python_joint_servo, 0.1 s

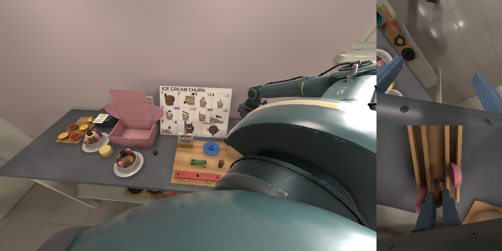R joints 59 100 -94 83 100 -57 -93, 248 -647 72, -1 -1 -100, -95 30 1, 11. L joints 117 63 -82 129 120 -106 71, 300 230 386, 0 0 -100, 0 100 0, 110. Torso joints 471. Base. Head -43 45. Camera 89 -56 582, 52 -49 -70, -69 -73 0
right.servo_j([1.023, 1.743, -1.638, 1.445, 1.753, -0.990, -1.621])
right.gripper.move(0.011)
left.servo_j([2.040, 1.096, -1.431, 2.247, 2.101, -1.847, 1.245])
left.gripper.move(0.110)
torso.move(0.471)
base.move(0.000, 0.000, 0.000)
head.move(-0.756, 0.780)

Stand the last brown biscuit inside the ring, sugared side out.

right.servo_j([1.028, 1.757, -1.621, 1.457, 1.747, -1.010, -1.618])
right.gripper.move(0.008)
left.servo_j([2.040, 1.097, -1.431, 2.247, 2.101, -1.847, 1.244])
